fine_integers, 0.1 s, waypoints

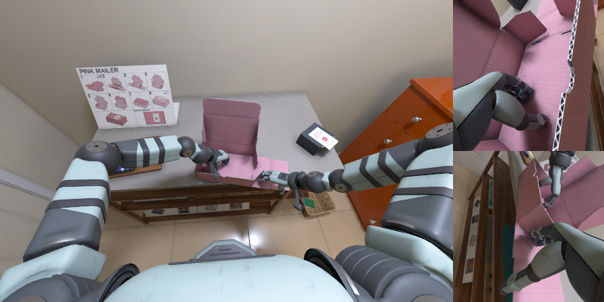R 380 -215 827, 4 7 -100, 65 76 8, 81, tips 13 -11 103, 17 89 104, 4 89 105, -10 89 102. L 498 -10 816, -4 4 -100, -65 76 6, 40, tips 12 -13 105, 18 -65 105, 3 -66 105, -11 -66 102. Base. Head -4 56. Camera 121 -7 1497, 56 -4 -83, -7 -100 0
38012,-21509,82655,10840,29308,1319,8060,1253,-1104,10302,1748,8924,10416,373,8889,10527,-1032,8945,10182,49760,-959,81636,10760,-29254,-795,4022,1205,-1312,10480,1752,-6548,10527,323,-6642,10517,-1051,-6579,10226,0,0,0,-704,9760

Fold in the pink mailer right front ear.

42213,-18798,82655,8950,30498,1434,7993,1255,-1075,10300,1866,8933,10462,324,8977,10506,-1145,9068,10166,49163,-218,80074,10650,-29093,-1431,4092,1222,-1331,10385,1769,-6331,10550,247,-6934,10717,-1053,-6747,10224,-11,82,3,-543,9726
